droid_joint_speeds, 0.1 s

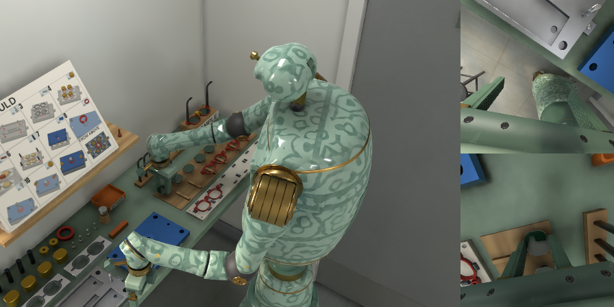R joints 39 12 -36 49 58 -93 -23, 505 -217 856, 0 -1 -100, 94 -35 0, 38. L joints 10 -5 9 97 41 -131 38, 387 264 910, 0 0 -100, 0 -100 0, 110. Torso joints 499. Base. Camera -93 1138 2321, 18 -73 -66, -97 -26 1

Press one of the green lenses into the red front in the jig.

[-0.42, 0.22, 0.08, 0.97, 0.17, -0.58, 0.55, 0.71, 0.00, 0.00, 0.00, -0.01, 0.00, 0.00, 0.00, 0.00, 0.000, 0.000, 0.000, 0.00]
